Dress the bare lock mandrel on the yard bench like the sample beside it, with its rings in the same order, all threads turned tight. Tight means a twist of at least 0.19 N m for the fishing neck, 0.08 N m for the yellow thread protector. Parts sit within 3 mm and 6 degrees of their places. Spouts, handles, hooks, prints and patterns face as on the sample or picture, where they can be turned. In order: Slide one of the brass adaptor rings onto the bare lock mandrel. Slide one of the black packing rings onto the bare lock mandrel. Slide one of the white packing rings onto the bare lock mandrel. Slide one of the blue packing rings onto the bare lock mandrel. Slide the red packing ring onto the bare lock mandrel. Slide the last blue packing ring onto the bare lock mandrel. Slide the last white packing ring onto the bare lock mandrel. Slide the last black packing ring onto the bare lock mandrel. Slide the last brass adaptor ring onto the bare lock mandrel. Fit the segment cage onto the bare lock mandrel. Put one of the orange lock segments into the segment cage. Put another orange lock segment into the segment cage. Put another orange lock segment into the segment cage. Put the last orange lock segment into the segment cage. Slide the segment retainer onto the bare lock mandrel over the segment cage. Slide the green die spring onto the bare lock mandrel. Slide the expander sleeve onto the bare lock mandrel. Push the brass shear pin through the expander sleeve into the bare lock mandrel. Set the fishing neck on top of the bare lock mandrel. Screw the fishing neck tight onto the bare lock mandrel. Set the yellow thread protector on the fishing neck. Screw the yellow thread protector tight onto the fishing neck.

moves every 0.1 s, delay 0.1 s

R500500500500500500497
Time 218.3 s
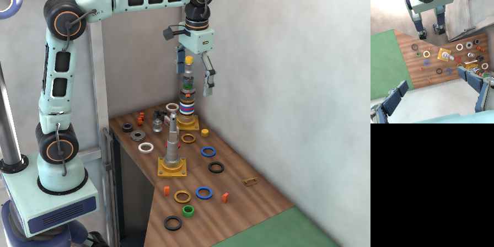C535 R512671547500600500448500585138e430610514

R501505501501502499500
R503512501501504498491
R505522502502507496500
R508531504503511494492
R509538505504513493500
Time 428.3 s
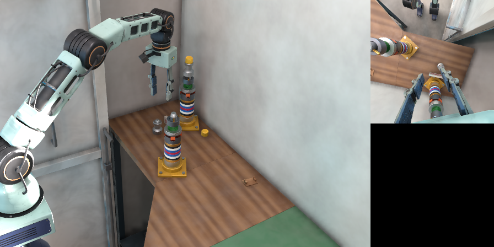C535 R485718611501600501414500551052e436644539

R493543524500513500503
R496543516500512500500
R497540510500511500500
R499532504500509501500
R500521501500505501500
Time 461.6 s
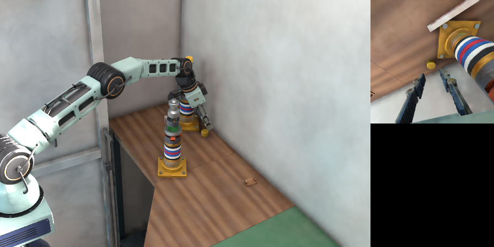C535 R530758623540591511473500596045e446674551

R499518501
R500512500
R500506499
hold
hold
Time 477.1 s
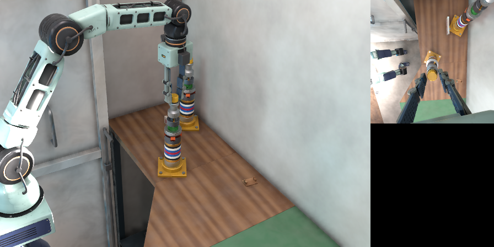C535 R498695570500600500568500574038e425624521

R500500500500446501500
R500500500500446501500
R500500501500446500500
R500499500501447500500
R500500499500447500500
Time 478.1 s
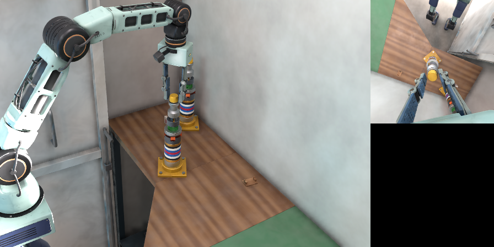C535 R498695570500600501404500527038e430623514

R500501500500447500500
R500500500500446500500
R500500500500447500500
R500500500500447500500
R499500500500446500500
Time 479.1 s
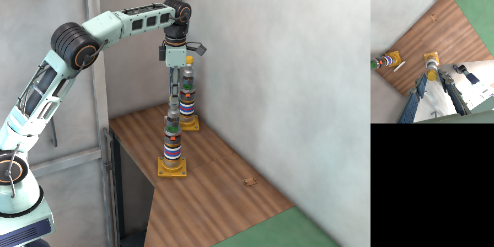C535 R498695570500600499519499402038e437625508

R500500500501462500500
R500500500500478500500
R500500501500492500500
R500500500500499500500
hold
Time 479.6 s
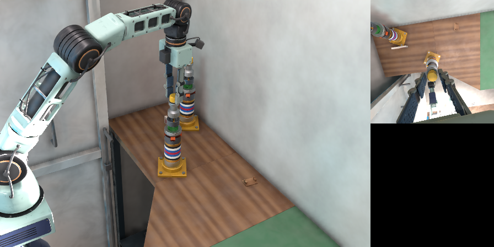C535 R498695570500600500562500421038e439626506

R500500500500500500485
R500500501500500500500
hold
R500500500
R500500500500503500500
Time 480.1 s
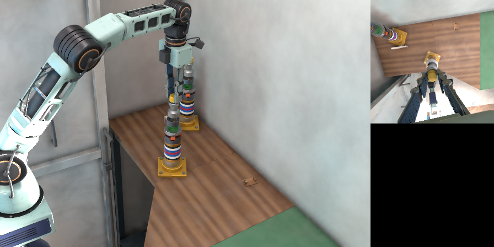C535 R498695570500600500561500421028e439626506

R500500500500516500500
R500500500500531500500
R500500500500543500500
R500500500499550500500
R500500500499553500500
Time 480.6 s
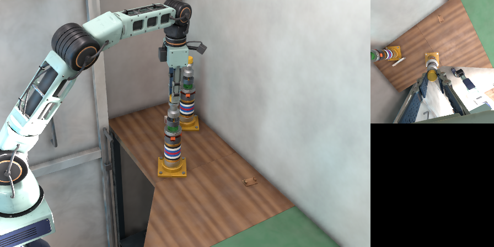C535 R498695570500600500514500401028e437626507

R500500500500554500500
R500500500500553499500
R500500500499553499500
R500500500499554500500
R500500500500553500500
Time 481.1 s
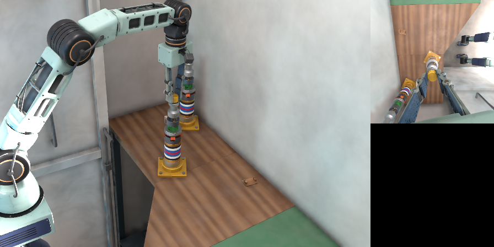C535 R498695570500600500429500429028e434624510

R500500500500553500500
R500500500500553500500
R500500500500554500500
R500500500500554500500
R500500500500553500500
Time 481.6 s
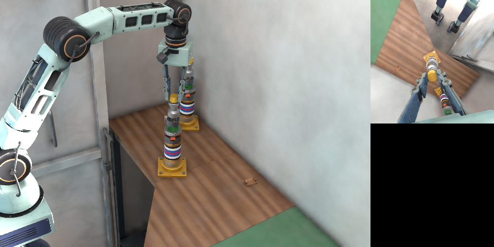C535 R498695570500600501406500533028e430624514

R500500500500554500500
R500500500499553500500
R500500500500553500500
R500500500500554500500
R500500500500554500500
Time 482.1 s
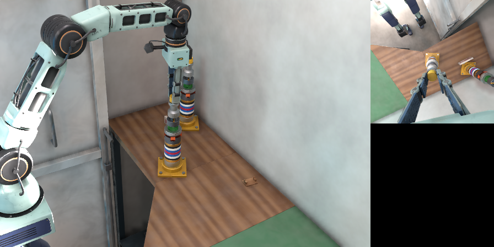C535 R498695570500600501478499598028e428623517

R500500500500553500500
R500500499499553499500
R501500499499554500500
R501500499500554500500
R500500499500554500500
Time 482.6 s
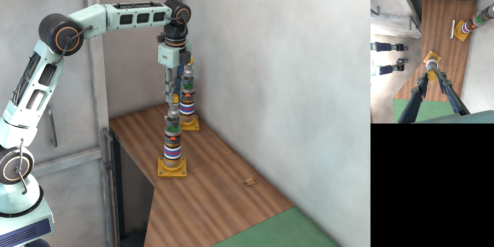C535 R498695571500600500572500570028e425624520

R500500499499554499500
R500500499499553500500
R501500499499554500500
R500500499499554500500
R500500499499552500500
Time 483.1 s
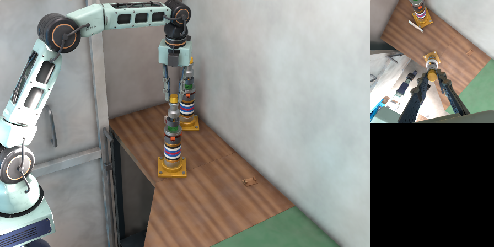C535 R498695571500600500599500485028e423624524

R500500499500546500500
R500500499500539500500
R500500499499523500500
hold
hold
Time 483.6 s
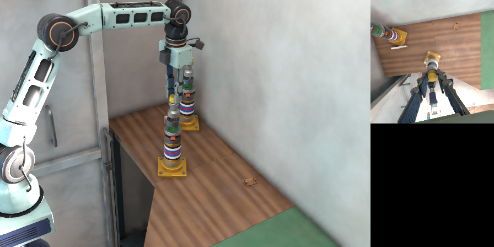C535 R498695571500600500561500421028e421625527

R500500499500500500510
hold
hold
hold
R500500501500497500500
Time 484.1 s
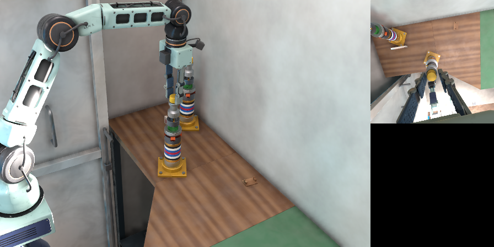C535 R498695570500600500561500421038e421625527

R500500500500484500500
R500500500500469500500
R500500500500457500500
R500500501500450500500
R500500500500446500500
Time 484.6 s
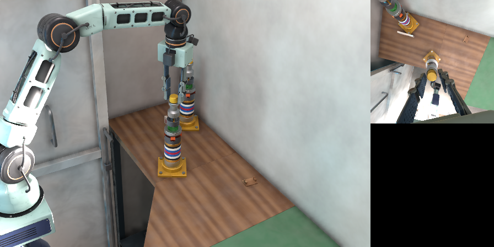C535 R498695570500600500588500452038e422625526

R500500500500446500500
R500500500500447500500
R500500500500447501500
R500500500500446501500
R500500501501447500500
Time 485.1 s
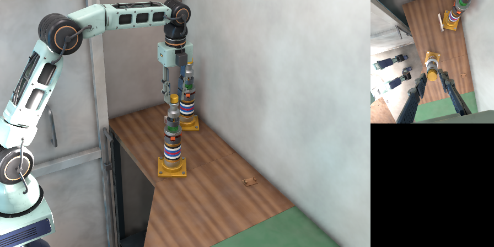C535 R498695570500600499581500558038e424624522

R500500500501446500500
R500500500500446500500
R500500500500447501500
R500500500500447501500
R500500500500446500500
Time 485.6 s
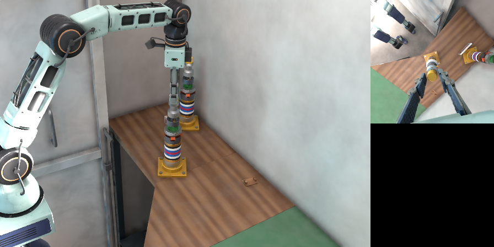C535 R498695570500600500493500600038e427623518

R500500500500447500500
R500500500500447500500
R500500500500446500500
R500500500500447500500
R500500500500447500500
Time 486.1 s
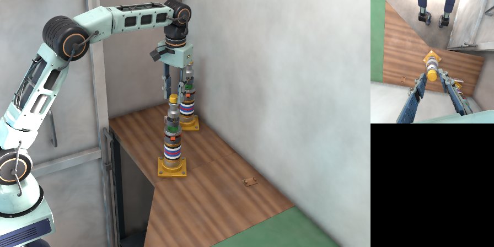C535 R498695570500600500411500546038e430624515

R500500500500447501500
R500500500500447500500
R500500500500446500500
R500500500500447500500
R500500500500447500500
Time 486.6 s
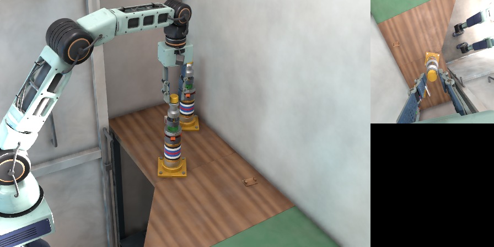C535 R498695570500600500415500448038e433624512

R500500500500447501500
R500500500500446501500
R500500500500446500500
R500500500501447500500
R500500500500448500500
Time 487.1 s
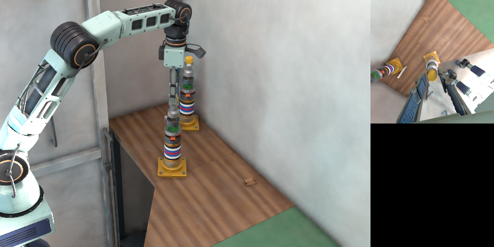C535 R498695570500600500499500400038e436625508

R500500500500453500500
R500500501500462500500
R500500500500478500500
hold
hold
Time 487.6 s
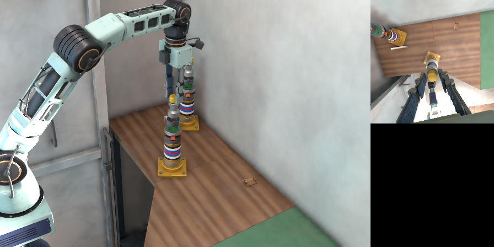C535 R498695571500600499561499421038e438626506

R500500500500500500485
hold
hold
hold
R500500500500503500500
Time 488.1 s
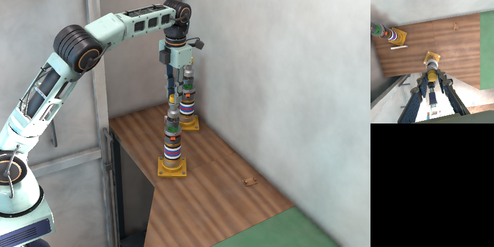C535 R498695570500600499561499421028e439626506

R500500500500516500500
R500500500500531500500
R500500500500543500500
R500500500500550500500
R500500500500553500500
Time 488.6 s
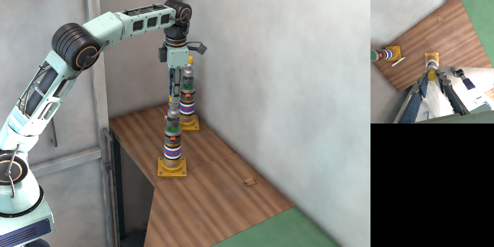C535 R498695570500600500513500401028e437626507

R500500500500553500500
R500500500500554499500
R500500500500553499500
R500500500500554500500
R500500500500554500500
